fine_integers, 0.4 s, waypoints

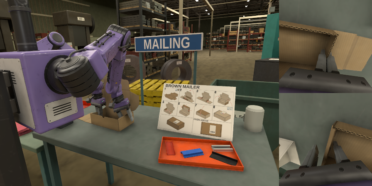R 481 -61 49, 14 -29 -95, -40 86 -32, 46. L 472 168 34, 1 -1 -100, -1 100 -1, 6. Base. Camera -248 -693 476, 78 57 -27, 58 -81 -4
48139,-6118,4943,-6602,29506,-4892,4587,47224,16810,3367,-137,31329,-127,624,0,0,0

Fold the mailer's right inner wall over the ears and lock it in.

48736,-6338,5764,-9150,28297,-5583,5273,47158,16897,2092,-147,31428,4,0,1,0,4
